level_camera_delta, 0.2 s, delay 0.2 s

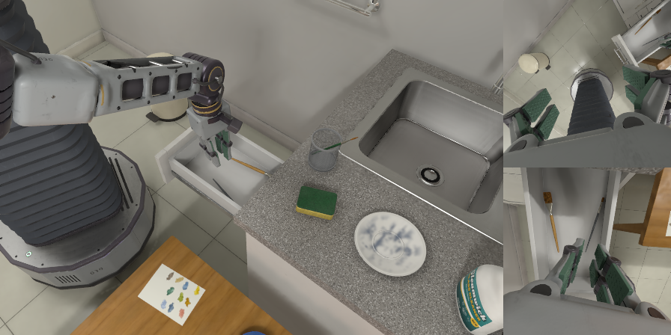R -88 691 554, 7 100 -7, -78 1 -62, 22. L -258 350 912, 0 100 0, 47 0 -88, 112. Camera 1500, -1 81 59, 100 1 0

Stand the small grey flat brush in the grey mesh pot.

R496582500508502508500 L500500500500500500500
